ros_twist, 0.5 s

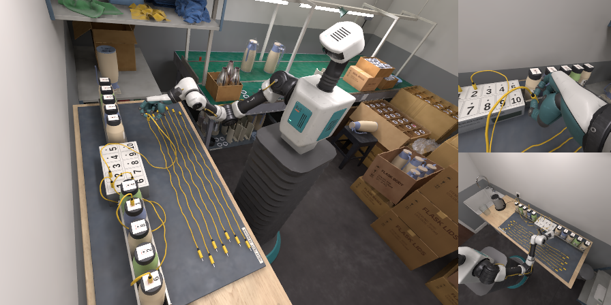R 564 -382 212, 48 24 -84, 68 -70 19, 1, tips 17 36 106, 19 58 107, 7 45 62, -10 43 56, -22 42 51. Base. Camera 863 404 870, -54 -49 -68, -79 57 21

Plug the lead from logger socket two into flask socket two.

twist: {linear: {x: 0.054, y: 0.204, z: 0.082}, angular: {x: 0.65, y: -0.36, z: -0.36}}
gripper: {position: 0.000}
thumb: {thumb_x: 0.000, thumb_y: 0.000, thumb_z: 0.000}
index: {index_x: 0.000, index_y: 0.000, index_z: 0.000}
middle: {middle_x: 0.000, middle_y: 0.000, middle_z: 0.000}
ring: {ring_x: 0.000, ring_y: 0.000, ring_z: 0.000}
little: {little_x: 0.000, little_y: 0.000, little_z: 0.000}
cmd_vel: {linear: {x: 0.000, y: 0.000}, angular: {z: 0.000}}
